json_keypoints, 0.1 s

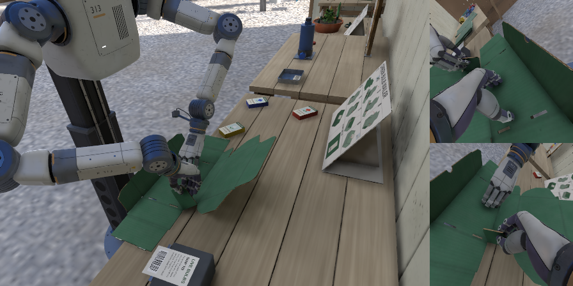R 405 -182 78, -3 -12 -99, 14 98 -13, 0, tips 17 46 120, 22 58 124, 5 58 124, -12 58 123, -28 57 109. L 336 -16 17, 0 -1 -100, 0 100 -1, 81, tips 14 2 124, 21 -94 125, 4 -95 125, -12 -95 122, -28 -95 107. Base. Camera 793 -682 688, -38 72 -58, 91 41 -7
{"right": {"points": [409.0, -166.7, 197.0, 404.1, -191.5, 79.2, 406.8, -171.8, 76.7], "thumb": [17.1, 46.4, 119.8], "index": [22.5, 58.0, 124.4], "middle": [4.7, 58.4, 124.4], "ring": [-12.2, 58.2, 122.6], "little": [-27.7, 57.2, 109.0]}, "left": {"points": [336.2, -14.5, 136.7, 336.5, 34.5, 16.0, 336.4, -66.7, 17.4], "thumb": [14.5, 1.7, 124.5], "index": [21.1, -94.1, 125.2], "middle": [4.2, -95.1, 125.2], "ring": [-12.4, -94.8, 121.7], "little": [-28.1, -95.4, 106.9]}, "base": [0.0, 0.0, 0.000]}

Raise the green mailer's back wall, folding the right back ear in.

{"right": {"points": [355.3, -166.2, 189.1, 381.7, -191.6, 74.3, 385.0, -171.9, 72.5], "thumb": [19.6, 71.5, 104.7], "index": [19.9, 38.3, 115.3], "middle": [4.7, 51.7, 120.6], "ring": [-12.4, 53.0, 120.1], "little": [-27.6, 58.0, 109.0]}, "left": {"points": [338.0, -8.9, 119.8, 337.0, 44.0, 0.9, 338.5, -57.0, -1.2], "thumb": [15.5, 2.7, 124.5], "index": [21.1, -93.5, 125.3], "middle": [1.3, -91.3, 127.2], "ring": [-12.5, -94.9, 121.7], "little": [-28.1, -95.4, 107.0]}, "base": [0.0, -0.2, 0.000]}
